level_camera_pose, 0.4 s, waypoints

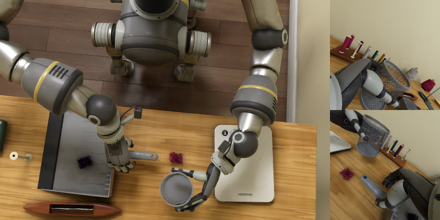R -86 953 57, 21 98 2, 8 0 -100, 37, tips 13 14 105, 18 63 106, 3 64 105, -10 65 102, -23 66 91. L 38 882 -33, -97 21 -9, -10 0 100, 79, tips 12 7 104, 18 -86 105, 3 -82 106, -11 -82 103, -23 -81 90. Camera 1022, 1 98 19, 100 -1 0
R479738264521598502508500400037t500500500i500500500m500500500r500500500l500500500 L510720242403521491490500600079t500500500i500500500m500500500r500500500l500500500

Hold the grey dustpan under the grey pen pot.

R479744264521598502508500400023t500506499i500494499m500496500r500497500l500498500 L510720242403521491490500600064t501483503i500507502m501506500r500504501l500499500
